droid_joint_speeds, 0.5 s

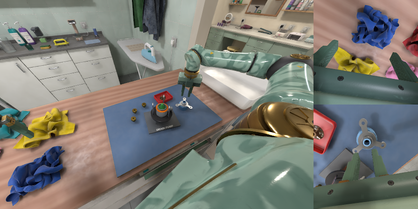R joints 100 88 -97 110 -124 104 42, 380 -473 129, -1 1 -100, -80 -60 0, 26. L joints 107 41 -95 91 134 -112 86, 525 222 206, 0 0 -100, 0 100 0, 110. Torso joints 330. Base. Head -40 46. Camera 131 -52 518, 54 -44 -72, -64 -77 0

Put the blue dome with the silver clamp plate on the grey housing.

[-0.11, -0.01, -0.05, -0.05, 0.04, -0.20, 0.05, 0.76, 0.00, 0.00, 0.00, 0.00, 0.00, 0.00, 0.00, 0.00, 0.000, 0.000, 0.000, 0.000, 0.00, 0.00]
